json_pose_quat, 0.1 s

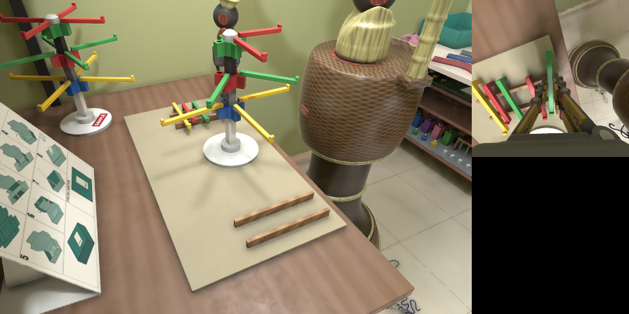R 444 -167 68, 1 0 -100, -100 9 -1, 11. Base. Camera 685 897 634, -20 -76 -62, -97 25 0
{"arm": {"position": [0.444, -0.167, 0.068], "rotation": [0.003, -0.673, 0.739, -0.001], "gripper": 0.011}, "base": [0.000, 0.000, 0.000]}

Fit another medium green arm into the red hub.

{"arm": {"position": [0.451, -0.159, 0.105], "rotation": [0.003, -0.660, 0.751, -0.001], "gripper": 0.001}}
